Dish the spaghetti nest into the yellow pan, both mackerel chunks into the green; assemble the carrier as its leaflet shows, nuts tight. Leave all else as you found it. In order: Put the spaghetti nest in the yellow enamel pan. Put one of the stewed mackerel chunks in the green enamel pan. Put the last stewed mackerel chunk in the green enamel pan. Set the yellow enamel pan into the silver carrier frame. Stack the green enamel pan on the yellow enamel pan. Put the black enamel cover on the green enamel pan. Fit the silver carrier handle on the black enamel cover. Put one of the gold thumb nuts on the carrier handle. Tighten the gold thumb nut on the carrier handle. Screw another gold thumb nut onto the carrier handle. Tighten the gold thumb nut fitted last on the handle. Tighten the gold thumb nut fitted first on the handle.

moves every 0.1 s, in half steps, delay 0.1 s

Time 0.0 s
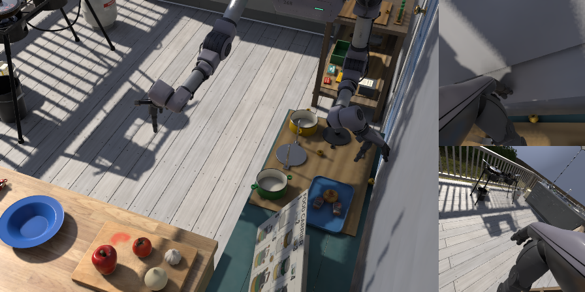C545 R438808593492599490483509598096t515488623i526605624m505606625r484606622l460602603e499751634 L651843575501599485400500492096t515512623i526395624m505394625r484394622l460398603e642792660

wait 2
Lr501511501l501502501
Lr504542494l505524507
Lr505563467l511553495
Lr503551448l512560467
Lr501522457l507538454
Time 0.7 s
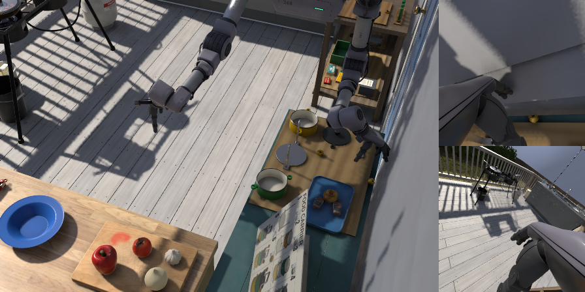C545 R439808593492599490483509598096t515488623i526605624m505606625r484606622l460602603e499751634 L651843575501599485400500492096t515512623i526395624m505394625r488437614l466425609e642792660

Lr500504479l502510466
Lr500501493l499499485
Lr500500495l500499494
L499490507t500497501i500503501m500504500l500500496
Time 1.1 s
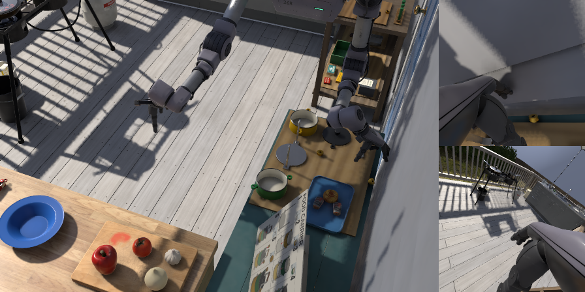C545 R438808593492599490483509598096t515488623i526605624m505606625r484606622l460602603e499751634 L652843575501599485400500492096t515512623i526395624m505394625r489461570l473462564e642792660

L496476518t500493501i499507501m500507500
L495458531t500490501i499510501m500510500
L494442544t500489501i499510500m500511500
L493436548t500495501i500501500m500502500r500500499
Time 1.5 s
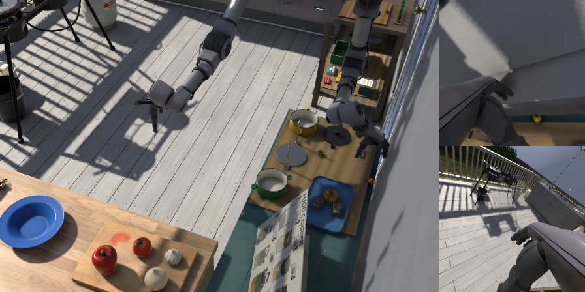C545 R438808593492599490483509598096t515488623i526605624m505606625r484606622l460602603e499751634 L651838579501599485400500492089t515505624i525402626m505401625r489460566l473462560e642792664

L491438547t500481501i499508501m500509500r500500497l500500498
L494448538t500499500i500502500m500502500r500500499l500501500
L495462528t500501499m500503500r500500501l500500501
L496480516t500502500m500502500l500500501
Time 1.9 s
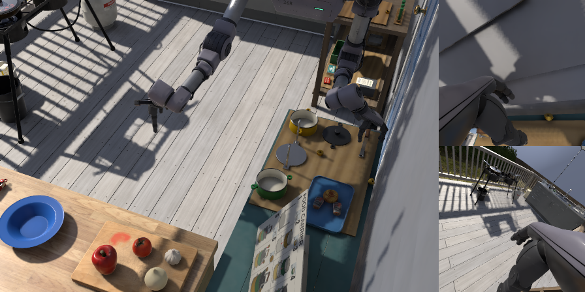C545 R438808593492599490483509598096t515488623i526605624m505606625r484606622l460602603e499751634 L649826588501599485400500492066t515491626i524410626m505410625r489460564l473462559e638790672

L500492506t501483499i500506500m500510499r500500498l500499498
Lt500501500i500500499m500499500r500500501l500500499
Lt500498499i500503500m500501500r500499500
Lt499511499i500497499m500494500r500500501l500500501
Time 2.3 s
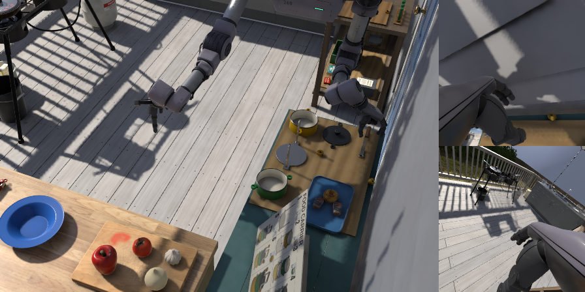C545 R439808593492599490483509598096t515488623i526605624m505606625r484606622l460602603e499751634 L649823590501599485400500492062t515490625i524411625m505413625r489460565l473462558e637790674

Lt500506499i500498500l500500501
Li500498500 B501497499
B504489496
B509477492
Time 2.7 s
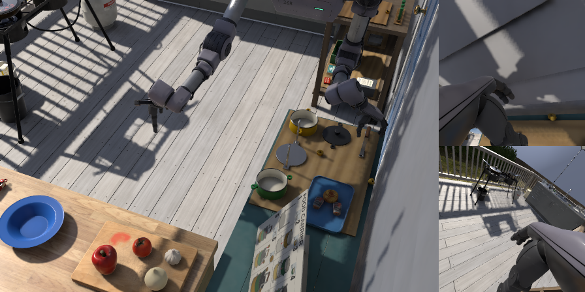C545 R438808593492599490483509598096t515488623i526605624m505606625r484606622l460602603e498751634 L649823590501599485400500492072t515497624i525409625m505409625r489460566l473462559e637790674

B514465487
L494500500 B518454483
B520447480
B522441479
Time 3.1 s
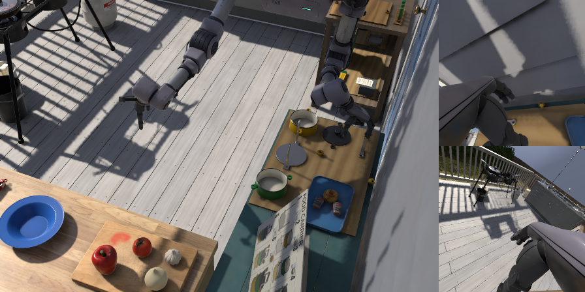C545 R418808599492599490487509599096t515488623i526605624m505606625r484606622l460602603e476752639 L628823588500599485400500496073t515497624i525409625m505409625r489460566l473462560e617790672

B523437477
B523436477
B523438477
B522442479
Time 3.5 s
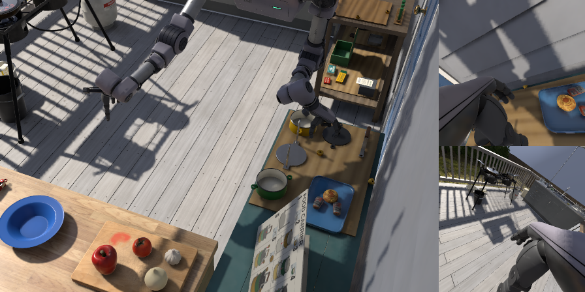C545 R389808610491599490493509599096t515488623i526605624m505606625r484606622l460602603e453752646 L598823587500599485400500502073t515497624i525409625m505409625r489460566l473462560e595790672

B520447481
B517455484
B513465487
B509476491
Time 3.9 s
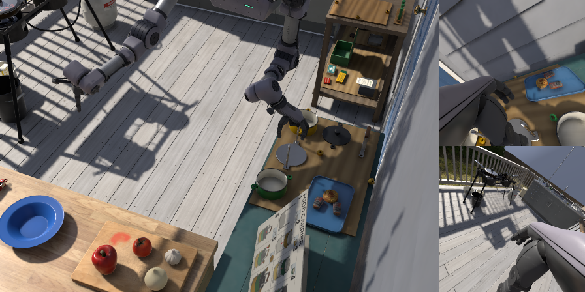C545 R361808623491599491498509600096t515488623i526605624m505606625r484606622l460602603e427751654 L569823588499599485400500507073t515497624i525409625m505409625r489460566l473462560e570790673

B504488495
hold
hold
hold
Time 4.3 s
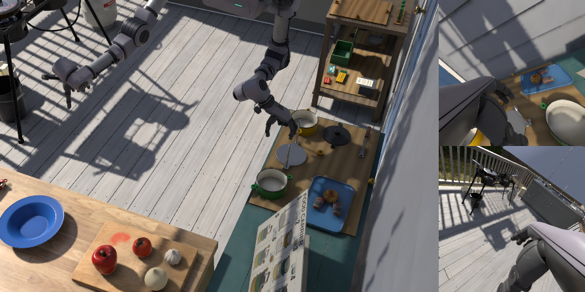C545 R353808627491599491500509600096t515488623i526605624m505606625r484606622l460602603e420751658 L560823588499599485400500509073t515497624i525409625m505409625r489460566l473462560e563790673

hold
hold
L513498487494500498500
L529498474487500494500
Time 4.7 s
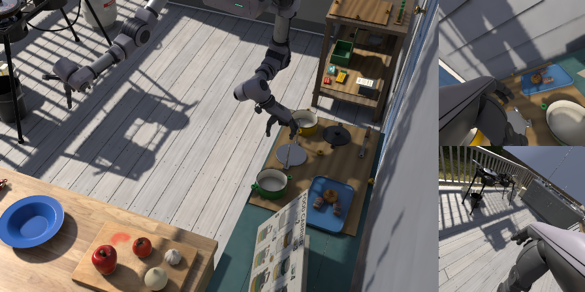C545 R354808627491599491500509600096t515488623i526605624m505606625r484606622l460602603e420751658 L561823588499599485400500509073t515497624i525409625m505409625r489460566l473462560e563790673

L548496460480500491500
L559494451476500489500
L569494440475500488500
L577494431477500487500
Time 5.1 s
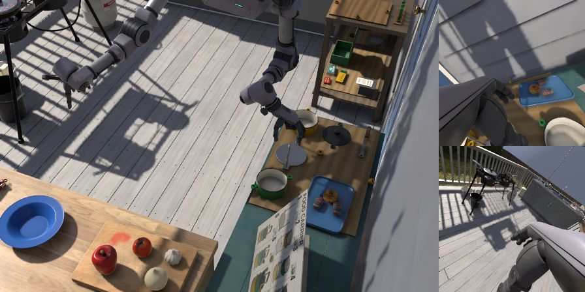C545 R353808627491599491500509600096t515488623i526605624m505606625r484606622l460602603e420751658 L569822581504596473401507509073t515497624i524409625m505409625r489460566l473462560e573790670

L580496428487500491500
L580498428499500494500
L580500428514500497500
L573502431524500500500
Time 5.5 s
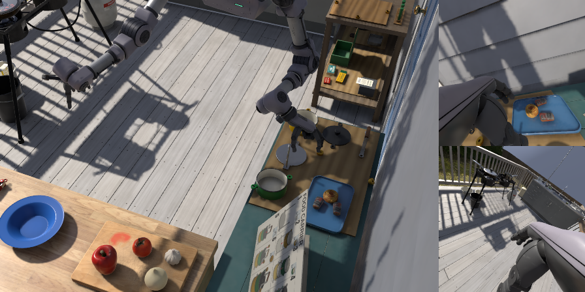C545 R353808627491599491500509600096t515488623i526605624m505606625r484606622l460602603e420751658 L586821566510593464401514508073t515497624i525409625m505409625r489460566l473462560e593786658

L564508437532500502500
L558518442535500505500
L555542447534500506500
L548566453528500505500
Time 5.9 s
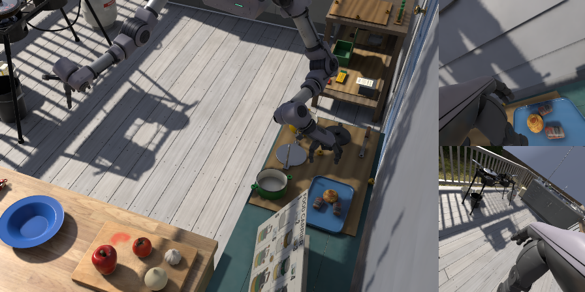C545 R353808627491599491500509600096t515488623i526605624m505606625r484606622l460602603e420751658 L600824553509598484401510511073t515497624i525409625m505409625r489460566l473462560e605778638

L538588465519500501500
L523596477
L514594486503502499500
L509578489
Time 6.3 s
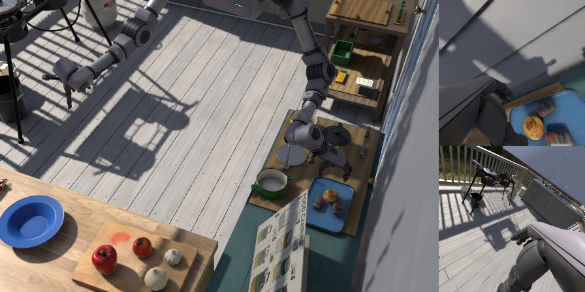C545 R353808627491599491500509600096t515488623i526605624m505606625r484606622l460602603e420752658 L608840546507600499401507511073t515497624i525409625m505409625r489460566l473462560e598779629

L507558493
L502542497
L501522498
L500508500500500500500
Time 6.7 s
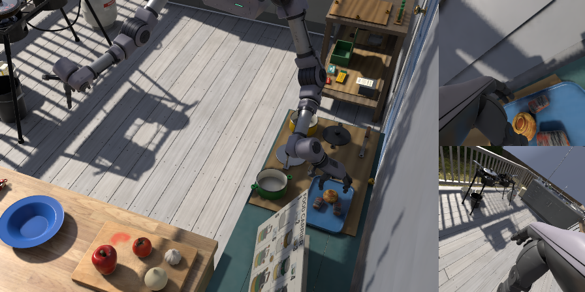C545 R353808627491599491500509600096t515488623i526605624m505606625r484606622l460602603e420752658 L610853544507600499401507512073t515497624i525409625m505409625r489460566l473462560e590781626

hold
hold
hold
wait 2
L503516507
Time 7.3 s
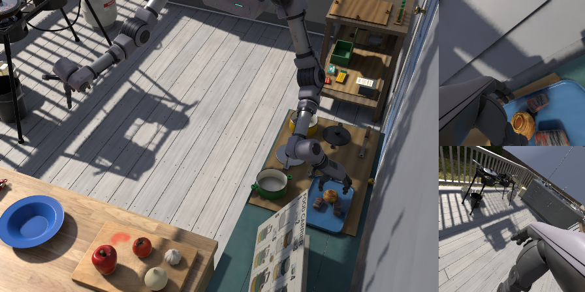C545 R353808627491599491500509600096t515488623i526605624m505606625r484606622l460602603e420751658 L610853544507600499401507512073t515497624i525409625m505409625r489460566l473462560e590781626

L505530511
L505540511
L502540504
L500538500
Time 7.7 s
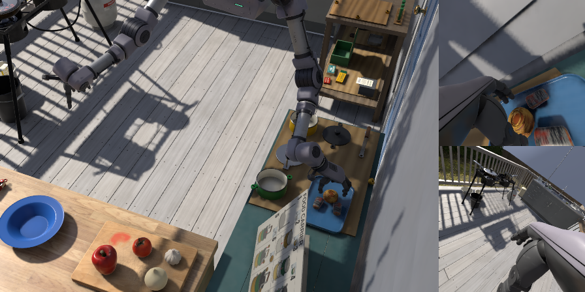C545 R353808627491599491500509600096t515488623i526605624m505606625r484606622l460602603e420751658 L611860546507600499401507512073t515497624i525409625m505409625r489460566l473462560e588782626

L500530500
L500518500498500499500
L500506500
hold
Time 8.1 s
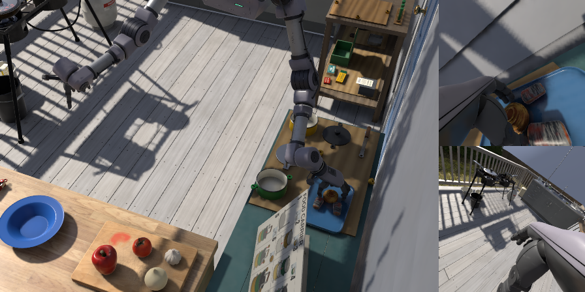C545 R353808627491599491500509600096t515488623i526605624m505606625r484606622l460602603e420752658 L611865546507600499401507512073t515497624i525409625m505409625r489460566l473462560e584783624

Lt500497500i500502500m500502500
Lt500493500i499505500m500506500
Lt500490500i499508500m500509500
Lt500489500i499510500m500510500
Lt500495500i500505500m500505500
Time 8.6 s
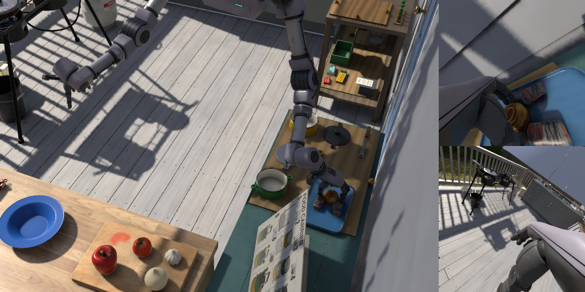C545 R353808627491599491500509600096t515488623i526605624m505606625r484606622l460602603e420751658 L611865546507600499401507512059t515490624i524416625m505416625r489460566l473462560e584783624

Lt500502500i500505500m500505500
Lt500499500i500501500m500501500
Lt500494500i500502500m500502500r500500498l500500498
Lr500500497
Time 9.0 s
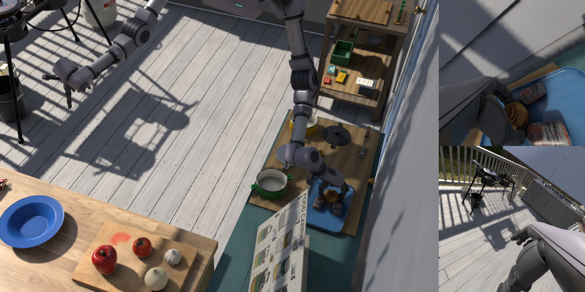C545 R353808627491599491500509600096t515488623i526605624m505606625r484606622l460602603e420751658 L611865546507600499401507512053t515489624i523421625m505420625r489460566l473462560e584783624

Lt500493500i500502500m500502500l500500497
Li500503500m500503500r500500497
Lr500500497l500500498
Lm500504499l500500498
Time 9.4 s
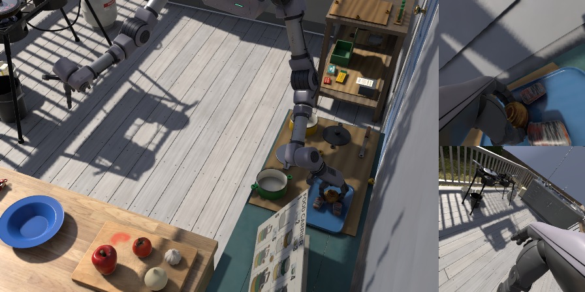C545 R353808627491599491500509600096t515488623i526605624m505606625r484606622l460602603e420751658 L611865546507600499401507512051t515486625i523421626m505420625r489460562l473462556e584783624

L500498500r500499498
L501482503
L502464511500496500500r500499499l500499499
L505462539500490500500
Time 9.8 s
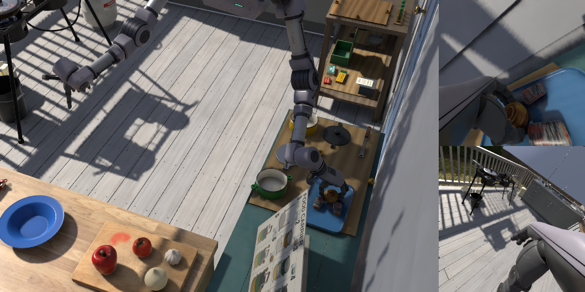C545 R353808627491599491500509600096t515488623i526605624m505606625r484606622l460602603e420752658 L611863546507600499401507512050t515486625i523421626m505420625r488459560l473462555e585783624

L508470570500482500500
L510482596502476501500
L512482604502472501500
L513482610502470501500
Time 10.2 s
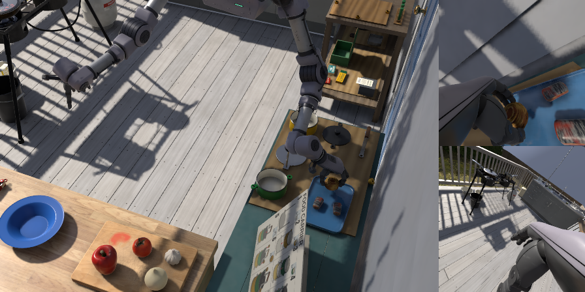C545 R353808627491599491500509600096t515488623i526605624m505606625r484606622l460602603e420751658 L612857561507600499400507499050t515486625i523422626m505420625r488459559l473461554e599782639

L515482611501470498500
L512482612501470498500
L508482614502472501500
L504480613502476501500
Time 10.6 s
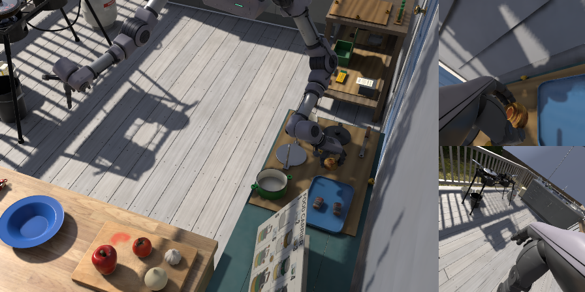C545 R353808627491599491500509600096t515488623i526605624m505606625r484606622l460602603e420751658 L614853581508600501402508481050t515486625i523422626m505420625r488459559l473461554e607778650

L497478609502480501500
L484478607502484501500
L475476609500488500500
L466476608500492500500
